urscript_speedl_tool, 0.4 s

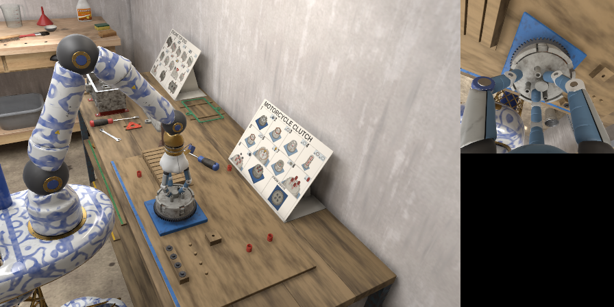R -130 808 975, -1 100 -3, 46 -2 -89, 38, tips 0 -36 147, 20 8 149, -21 9 150. Base. Camera 919, 4 56 83, 100 -7 0

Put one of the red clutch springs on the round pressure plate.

speedl(in_tool([-0.024, -0.091, -0.072, -0.01, 0.00, -0.51]), a=5)
rq_move(151)
set_thumb([0.000, -0.008, 0.000])
set_index([0.022, 0.017, -0.002])
set_middle([-0.021, 0.017, -0.005])
set_base([0.000, 0.000, 0.000])
